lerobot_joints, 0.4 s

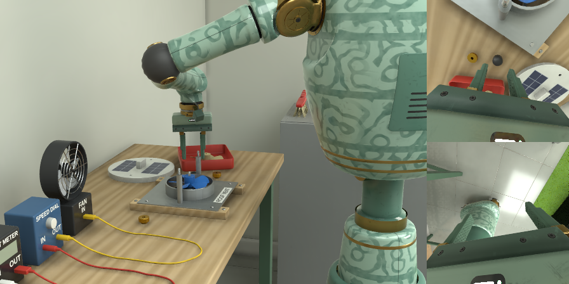R joints 7 -2 12 94 135 122 126, 373 -293 -9, 0 0 -100, 0 -100 0, 110. L joints 29 67 -51 103 91 -89 44, 360 397 75, -1 -1 -100, 23 97 -1, 42. Torso joints 473. Base. Camera -1179 735 545, 93 -24 -27, -25 -97 -1
{"right_j1.pos": 7.1, "right_j2.pos": -2.2, "right_j3.pos": 11.7, "right_j4.pos": 94.3, "right_j5.pos": 134.7, "right_j6.pos": 122.2, "right_j7.pos": 125.9, "right_grip.pos": 100, "left_j1.pos": 28.7, "left_j2.pos": 66.8, "left_j3.pos": -50.9, "left_j4.pos": 102.9, "left_j5.pos": 90.7, "left_j6.pos": -88.6, "left_j7.pos": 44.2, "left_grip.pos": 38, "t1.pos": 473.1, "forward.pos": 0.0, "left.pos": 0.0, "turn_left.pos": 0.0}

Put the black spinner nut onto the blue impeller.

{"right_j1.pos": 7.1, "right_j2.pos": -2.2, "right_j3.pos": 11.7, "right_j4.pos": 94.2, "right_j5.pos": 134.7, "right_j6.pos": 122.1, "right_j7.pos": 125.9, "right_grip.pos": 100, "left_j1.pos": 27.2, "left_j2.pos": 65.2, "left_j3.pos": -51.4, "left_j4.pos": 100.7, "left_j5.pos": 87.5, "left_j6.pos": -85.9, "left_j7.pos": 60.3, "left_grip.pos": 38, "t1.pos": 473.2, "forward.pos": -0.1, "left.pos": 0.2, "turn_left.pos": 0.0}
